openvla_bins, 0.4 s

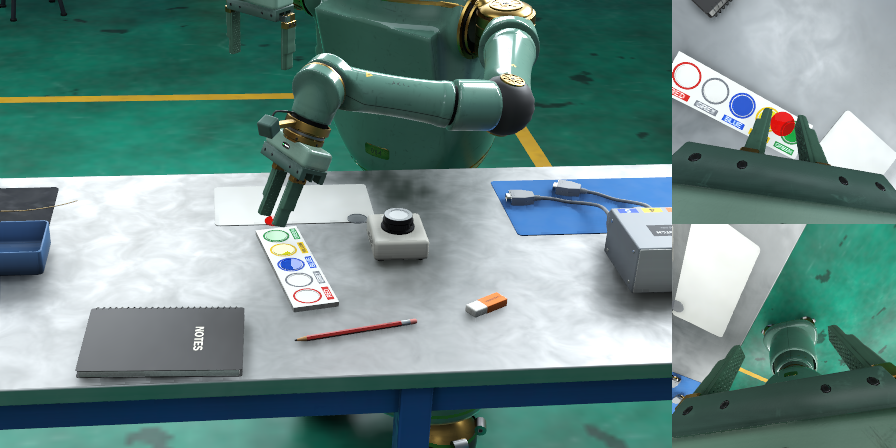R -130 -292 1923, -3 88 47, -78 -31 55, 110. L -94 -16 1693, -36 90 23, -56 -41 73, 31. Camera 839, 3 -88 -46

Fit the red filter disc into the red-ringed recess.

128 128 128 128 128 128 255 153 164 70 128 128 128 69
